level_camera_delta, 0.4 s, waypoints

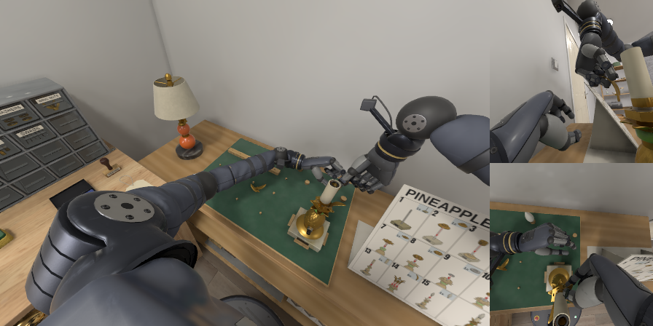R 260 373 287, -62 77 -15, 71 63 32, 0, tips 15 36 124, 16 52 126, 6 44 72, -10 41 64, -21 39 58. L 311 452 349, 59 45 -67, -66 75 -7, 13, tips 15 -27 125, 15 -66 125, 6 -43 74, -10 -40 66, -22 -39 59. Base. Camera 612, 0 71 70, 100 0 0

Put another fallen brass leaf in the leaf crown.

R496507490497504502501t500503499i500498499m500500500r500500500l500500500 L500500500500500500501t500500500i499500500m500500499r500500500l500500499 B500500500
